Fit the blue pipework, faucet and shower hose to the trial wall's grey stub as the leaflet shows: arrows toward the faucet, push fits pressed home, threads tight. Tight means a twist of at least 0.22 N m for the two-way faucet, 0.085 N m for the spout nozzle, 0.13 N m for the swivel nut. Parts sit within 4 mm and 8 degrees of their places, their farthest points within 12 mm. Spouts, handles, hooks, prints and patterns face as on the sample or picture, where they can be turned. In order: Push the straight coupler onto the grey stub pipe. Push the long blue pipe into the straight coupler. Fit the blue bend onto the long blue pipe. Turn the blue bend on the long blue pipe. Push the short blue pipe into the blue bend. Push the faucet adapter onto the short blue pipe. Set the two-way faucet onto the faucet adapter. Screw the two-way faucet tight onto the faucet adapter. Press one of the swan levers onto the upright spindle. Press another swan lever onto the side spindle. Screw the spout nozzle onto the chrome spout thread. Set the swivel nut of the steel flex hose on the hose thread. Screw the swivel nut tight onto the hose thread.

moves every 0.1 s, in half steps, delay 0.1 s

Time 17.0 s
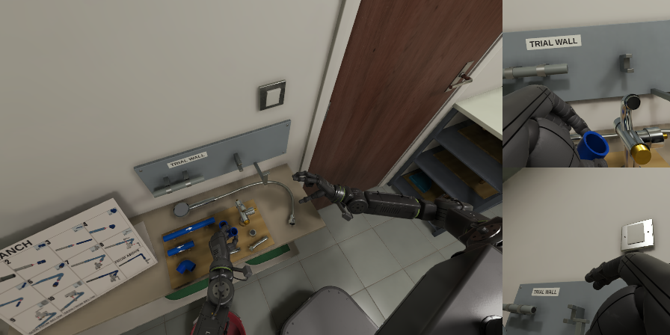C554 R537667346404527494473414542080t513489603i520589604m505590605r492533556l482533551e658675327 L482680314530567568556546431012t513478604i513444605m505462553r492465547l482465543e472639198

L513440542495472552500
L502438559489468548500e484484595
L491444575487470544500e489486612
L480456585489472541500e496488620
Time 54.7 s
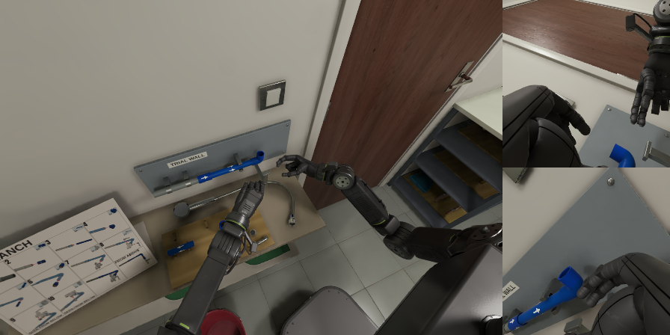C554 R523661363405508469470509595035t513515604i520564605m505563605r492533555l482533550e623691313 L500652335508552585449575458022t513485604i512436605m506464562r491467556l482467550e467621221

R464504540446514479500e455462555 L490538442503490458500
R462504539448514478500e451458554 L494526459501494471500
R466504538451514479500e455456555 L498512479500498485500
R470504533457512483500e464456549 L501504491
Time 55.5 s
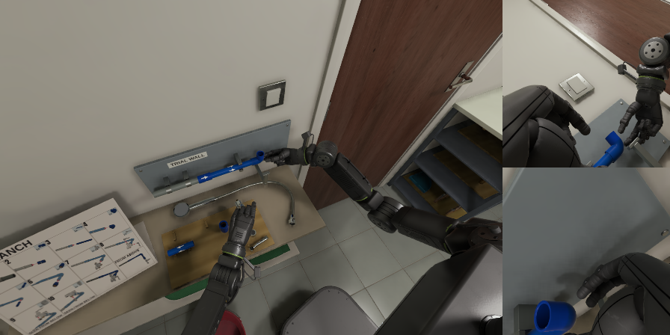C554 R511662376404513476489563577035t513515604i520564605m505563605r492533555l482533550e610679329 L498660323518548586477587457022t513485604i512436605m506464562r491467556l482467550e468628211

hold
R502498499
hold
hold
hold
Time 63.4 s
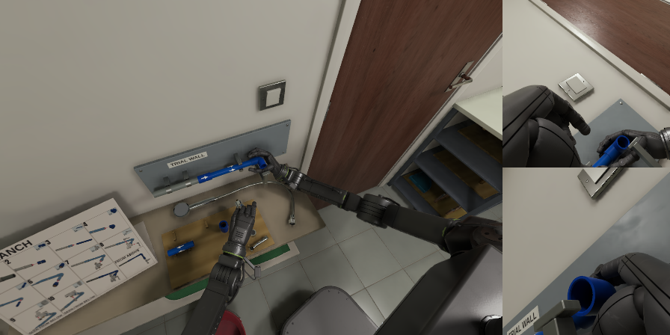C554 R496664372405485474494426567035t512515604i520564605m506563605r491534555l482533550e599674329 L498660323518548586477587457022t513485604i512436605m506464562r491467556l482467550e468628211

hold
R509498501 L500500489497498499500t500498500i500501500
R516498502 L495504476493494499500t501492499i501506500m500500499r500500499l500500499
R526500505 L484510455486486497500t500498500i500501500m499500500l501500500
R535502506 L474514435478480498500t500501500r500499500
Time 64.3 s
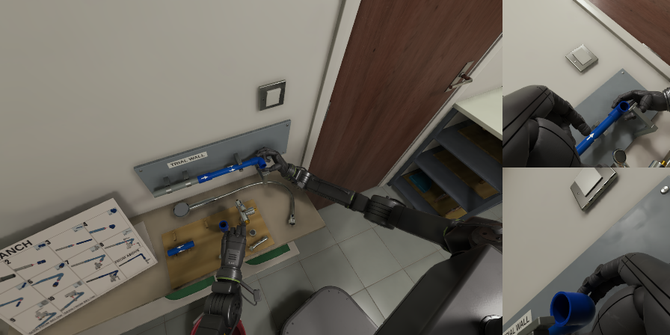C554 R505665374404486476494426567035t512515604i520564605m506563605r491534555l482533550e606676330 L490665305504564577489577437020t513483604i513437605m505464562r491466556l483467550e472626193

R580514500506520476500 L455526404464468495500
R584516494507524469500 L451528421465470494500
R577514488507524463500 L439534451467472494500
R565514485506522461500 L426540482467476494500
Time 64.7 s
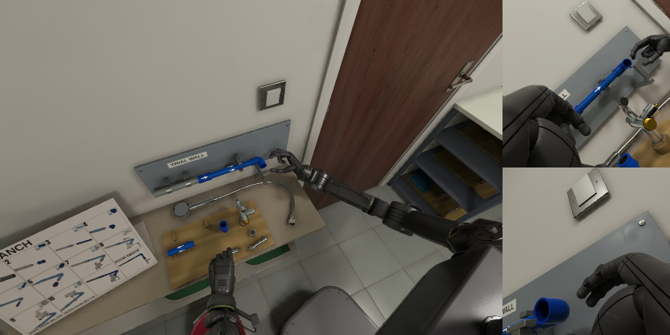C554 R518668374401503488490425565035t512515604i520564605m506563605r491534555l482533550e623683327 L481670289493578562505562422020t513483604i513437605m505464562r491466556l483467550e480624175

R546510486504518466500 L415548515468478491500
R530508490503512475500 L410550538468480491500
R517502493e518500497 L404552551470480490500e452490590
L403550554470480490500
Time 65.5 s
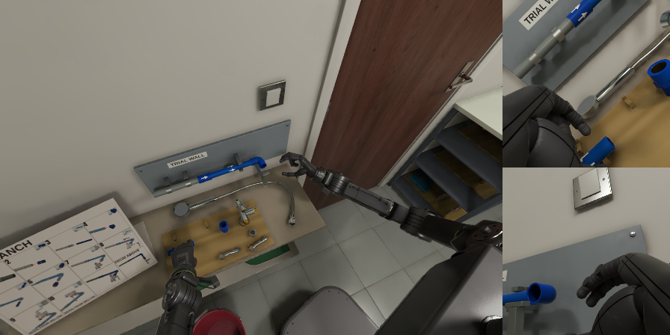C554 R526671372403523499481426565035t512515604i520564605m506563605r491534555l482533550e638685323 L448688300492596527532528410020t513483604i513437605m505464562r491466556l483467550e470620198

L442528532481488497500e490494584
L461516522488490498500e495500558
L481508512494494500500e498502533
Le500502515
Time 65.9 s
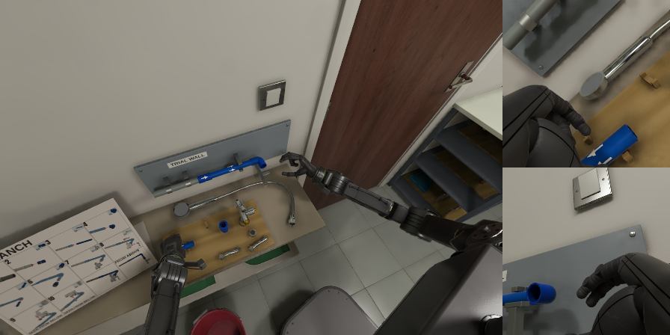C554 R526671372403523498481426565035t512515604i520564605m506563605r491534555l482533550e638685323 L438694306494598517539518410020t513483604i513437605m505464562r491466556l483467550e468618213

hold
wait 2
L502498499
R502500499
R500500500
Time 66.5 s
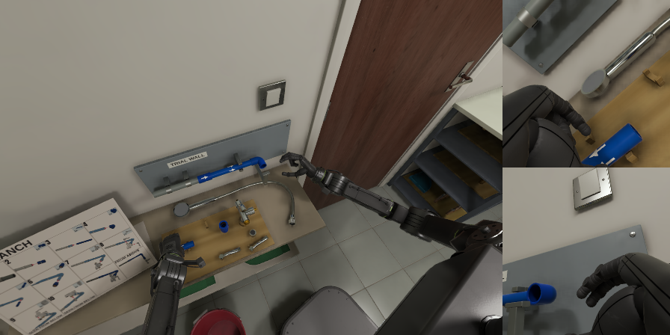C554 R526671372403523498481426565035t512515604i520564605m506563605r491534555l482533550e638685323 L437694306493598516540518410020t513483604i513437605m505464562r491466556l483467550e467618215

hold
hold
hold
L499502498
L495506498e500508504
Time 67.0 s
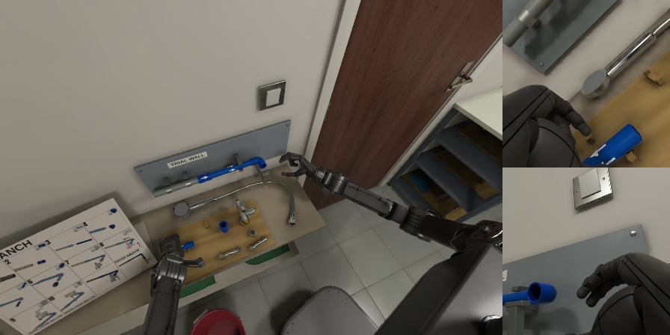C554 R526671372403523498481426565035t512515604i520564605m506563605r491534555l482533550e638685323 L437694306493598516540518410020t513483604i513437605m505464562r491466556l483467550e467618215

L488514498e499516507
L486520497e500522511
L483524496e500522511
L485522495t500498500i500502500m501500500e500518511
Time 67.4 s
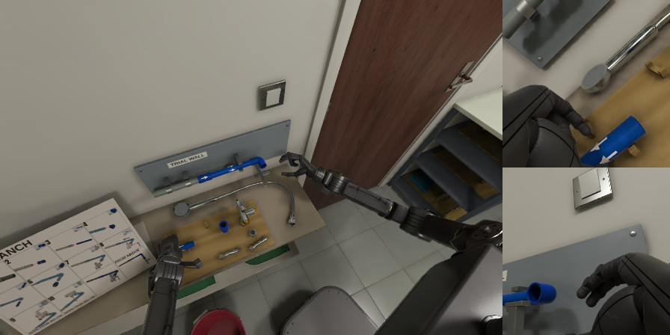C554 R526671372403523498481426565035t512515604i520564605m506563605r491534555l482533550e638685323 L435697306493598516540518410020t513483604i513437605m505464562r491466556l483467550e467620216

L488516496500500500500t500496500i500504500e500516511
L492510497t500496500e500512506
L497504499t500496500i500504500e501510502
Lt500497500i500503500
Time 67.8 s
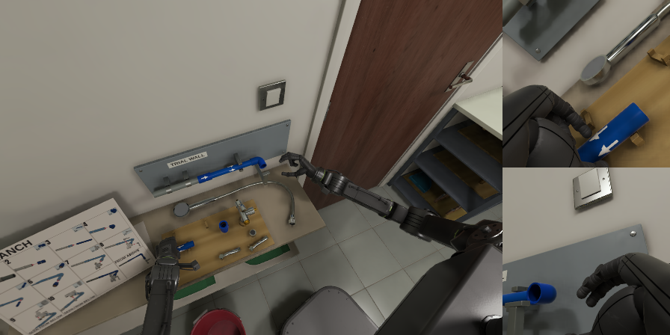C554 R526671372403523498481426565035t512515604i520564605m506563605r491534555l482533550e638684323 L432700305493598516540517410015t513480604i513441605m506464562r491466556l483467550e467623217

Lt500497500i500503500
Lt500497500i500503500
Lt500496500i500503500
Li500503500
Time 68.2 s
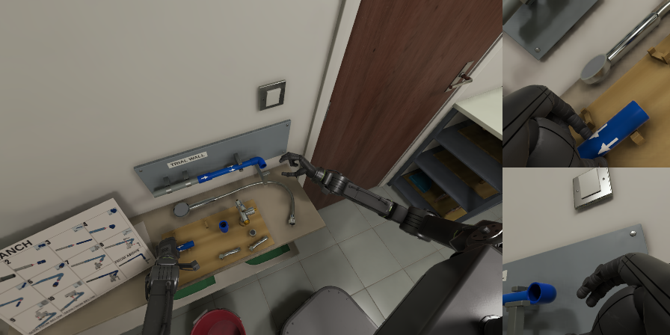C554 R526671372403523498481426565035t512515604i520564605m506563605r491534555l482533550e638685323 L432700305493598516540517410010t513477604i513444605m506464562r491466556l483467550e467624217

Lt499500500i500501500
Lt500494498i501507498m500500499r500500499l500500499
Lt501487496i502513496m500500497r500500497l500500498
Lt500490497i501509497
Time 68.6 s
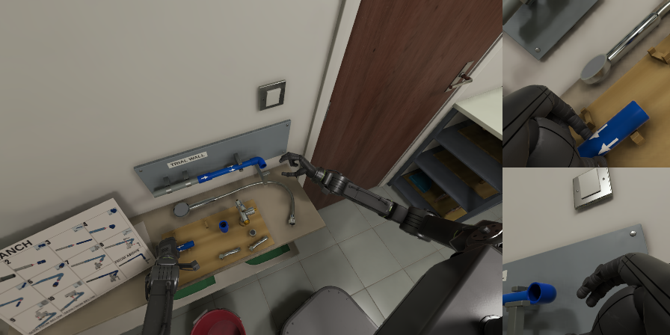C554 R526671372403523498481426565035t512515604i520564605m506563605r491534555l482533550e638685323 L432700305493598516540517410008t513476604i513445605m506464562r491466555l482467549e467624217

L504496499i501508498m500500497l500500498
L504492499m500500497r500500498l500500498
L505482496499502503500r500500498e501500491
L508472493501506508500t501491498i501510498m500500497r500500498l501499498e501504476
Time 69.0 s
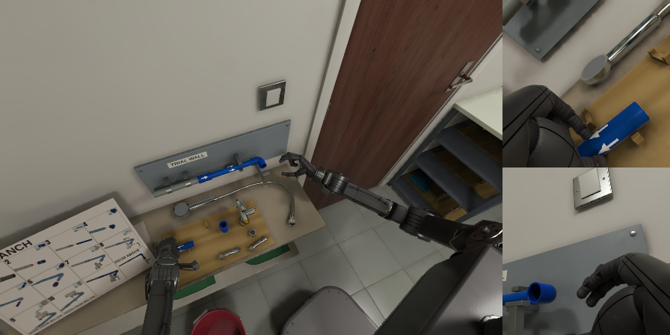C554 R526671372403523498481426565035t512515604i520564605m506563605r491534555l482533550e638685323 L432699305493598516540517410008t513475604i513445605m506463558r492466552l482467547e467624216

L513460484503514518500t501490497r500500498
L517452474505522528500i502511497m500500497r500500498l500500498
L523444465507532538500t502488497i502512497r500500498l500500498
L529444458508538546500t502486496i502513495r500499498
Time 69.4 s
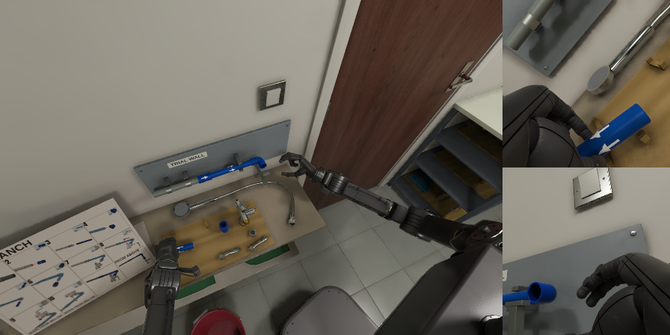C554 R526671372403523498481426565035t512515604i520564605m506563605r491534555l482533550e638685323 L434692302483597519528523407007t513475604i513446605m506463555r492466550l482466545e468624209

L532442455509542550500t502485496i502515495m500499499r500499498l500499499
L531442453510544552500t502483494i503516494
L532444455510544552500m500499499r500499499l500499499
L532448461510544552500
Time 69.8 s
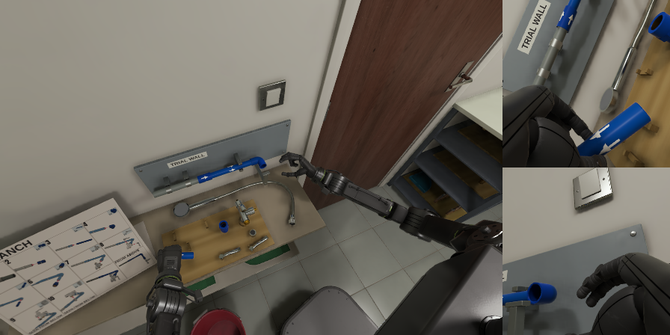C554 R526671372403523498481426565035t512515604i520564605m506563605r491534555l482533550e638685323 L438682295460586531495532405007t513475604i513446605m506463553r492465548l482465543e471623194

L535458473510544552500i502516494
L539466489510544552500
L544474502510544552500
L546480514510542552500
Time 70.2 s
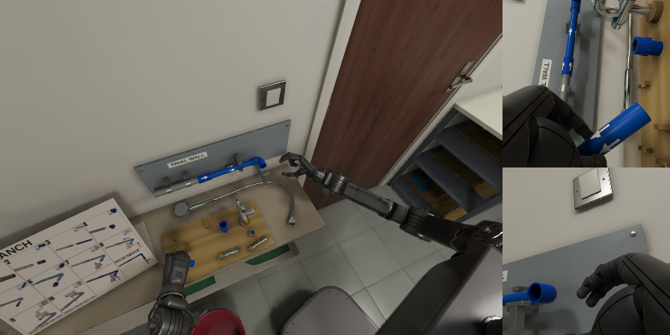C554 R526671372403523498481426565035t512515604i520564605m506563605r491534555l482533550e638685323 L443674291446568549461531413007t513474604i513446605m506462553r492464547l482465543e475623184

L546484518510542552500
L547486520510542552500
L545486521511544554500
L545486521513544553500e497512510
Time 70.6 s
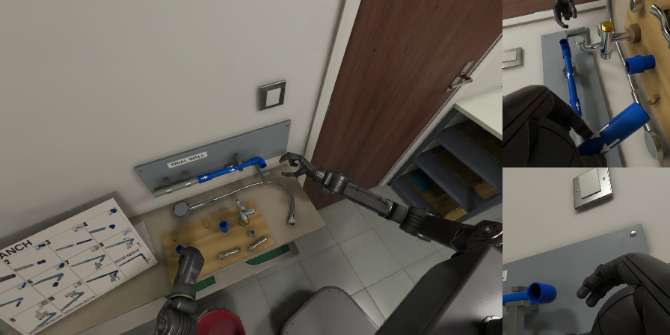C554 R526671372403523498481426565035t512515604i520564605m506563605r491534555l482533550e638685323 L451670295442547567432518429007t513474604i513446605m506462553r492464547l482465543e476625182

L542486520512544551500e496512512
L542488520511544549500
L542486518513546549500
L542486518512548547500
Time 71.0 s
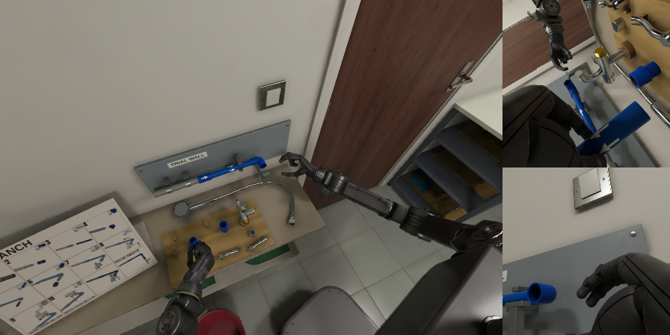C554 R526671372403523498481426565035t512515604i520564605m506563605r491534555l482533550e638685323 L458667299452524584413497451007t513474604i513446605m506462553r492464547l482465543e475627184

L542486518512548547500
L540486519512550547500
L541484520514550546500
L539482521514550546500
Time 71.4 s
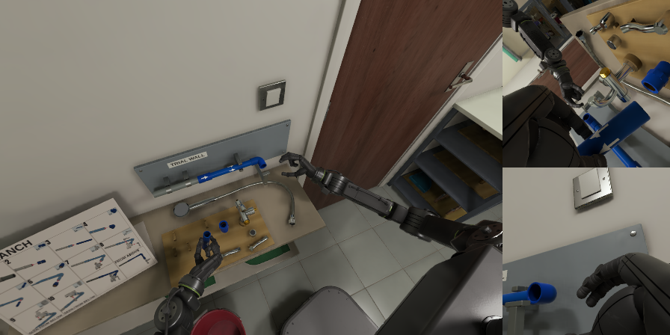C554 R526671372403523498481426565035t512515604i520564605m506563605r491534555l482533550e638685323 L466664303475505597406473478007t513474604i513446605m506462553r492464547l482465543e474628187

L539482523514548546500
L540480525514548546500
L542478529513550544500
L541478531513550544500
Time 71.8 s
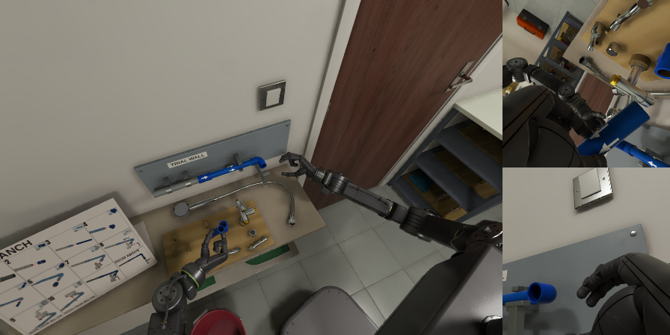C554 R526671372403523498481426565035t512515604i520564605m506563605r491534555l482533550e638685323 L474661307506494600414448502007t514474604i513446605m506462553r492464547l482465543e471628194

L541476531513550544500
L541476533515550543500
L541476533513550544500
L543478537513550544500e489478575
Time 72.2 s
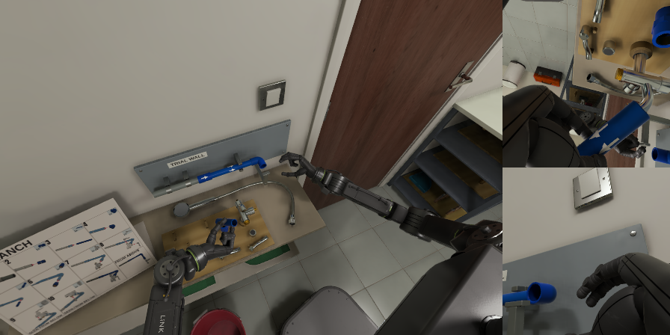C554 R526671372403523498481426565035t512515604i520564605m506563605r491534555l482533550e638685323 L482657312538491592435427520007t514474604i513446605m506462553r492464547l482465543e469628204

L546484546512548547500e492476587
L551490557510548548500
L556500570507546551500
L557508578506544552500e511468618
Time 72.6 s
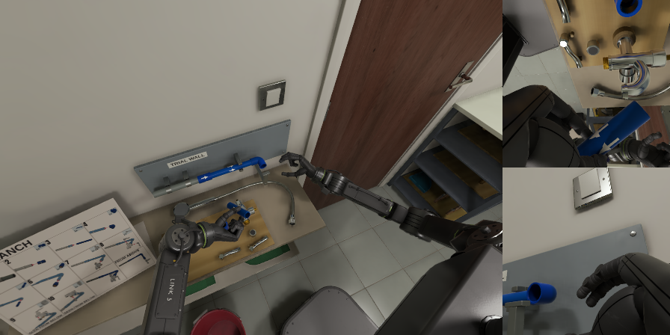C554 R526671372403523498482426565035t512515604i520564605m506563605r491534555l482533550e638685323 L491655321565500576466410529007t514474604i513446605m506462553r492464547l482465543e467624218

L560512584505542554500e521466623
L560512586505542554500e532464629
L563514587505542554500e544466625
L563514587504540552500
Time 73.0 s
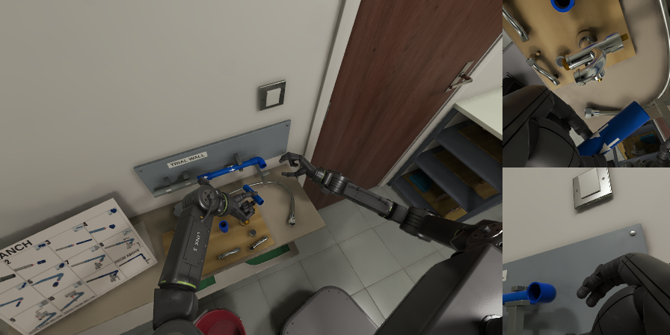C554 R526671372403523498482426565035t512515604i520564605m506563605r491534555l482533550e638685323 L501658335580522556505405530007t514474604i513446605m506462553r492464547l482465543e471619239

L558512580505536550500
L552510570505532543500
L540508551504524533500
L528504532503516523500
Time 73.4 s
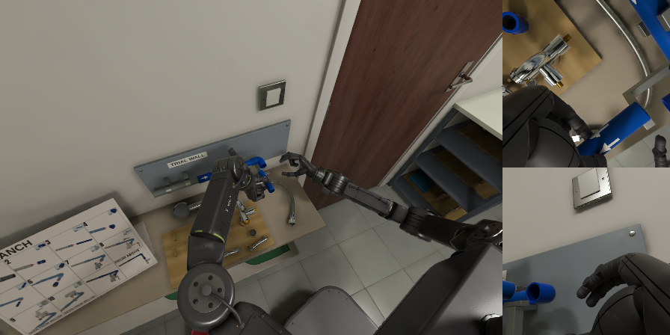C554 R526671372403523498482426565035t512515604i520564605m506563605r491534555l482533550e638685323 L511661348581544538538410523007t514474604i513446605m506462553r492464547l482465543e480614259

L515502516
hold
hold
hold
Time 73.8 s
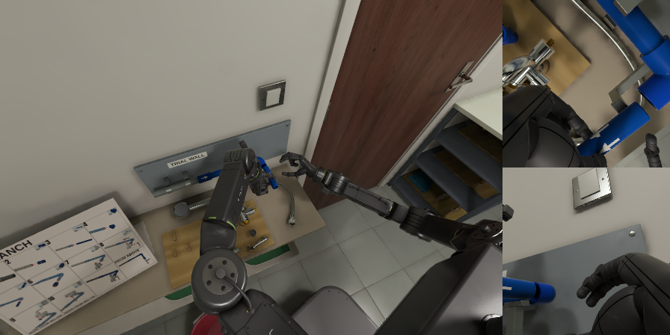C554 R526671372403523498482426565035t512515604i520564605m506563605r491534555l482533550e638685323 L514662352580550534546413520007t514474604i513446605m506462553r492464547l482465543e485612265

hold
hold
L499498496
hold
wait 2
